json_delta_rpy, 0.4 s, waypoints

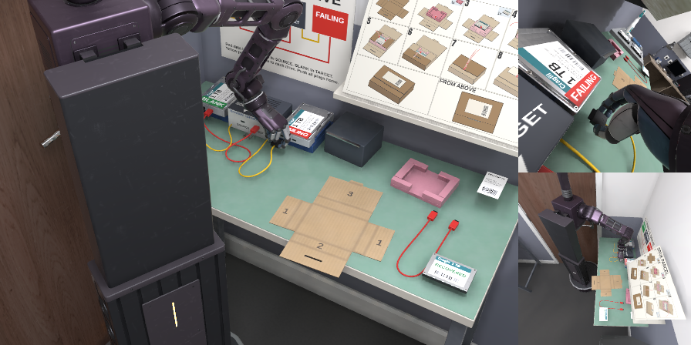R 162 -461 47, 0 0 -100, -88 -47 0, 20, tips 13 25 103, 20 57 105, 5 58 105, -9 36 47, -18 35 43. Base. Camera -996 261 1138, 65 -37 -66, -51 -86 -1

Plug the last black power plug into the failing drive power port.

{"arm": {"position": {"x": 2.4, "y": -3.8, "z": -4.0}, "rotation": {"roll": -0.4, "pitch": -0.4, "yaw": -1.0}, "grip": 0.07, "thumb": {"thumb_x": 1.6, "thumb_y": 20.0, "thumb_z": -7.1}, "index": {"index_x": -1.3, "index_y": -9.9, "index_z": -2.5}, "middle": {"middle_x": 0.0, "middle_y": -9.7, "middle_z": -3.7}, "ring": {"ring_x": 0.3, "ring_y": -0.2, "ring_z": 0.2}, "little": {"little_x": 0.6, "little_y": -0.8, "little_z": 0.5}}}
